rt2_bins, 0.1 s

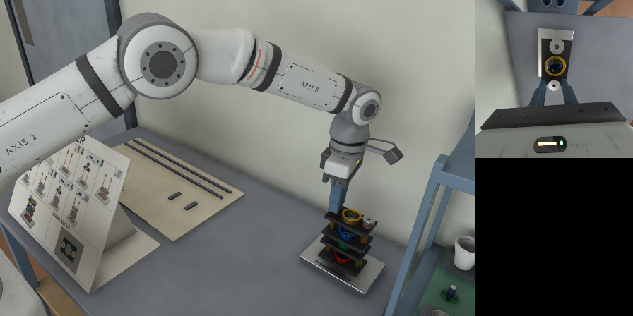R 694 -316 163, -1 0 -100, -99 -14 1, 31. Base. Camera 93 -557 629, 65 57 -51, 66 -75 0

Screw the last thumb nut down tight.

0 128 128 128 128 127 168 182 128 128 128
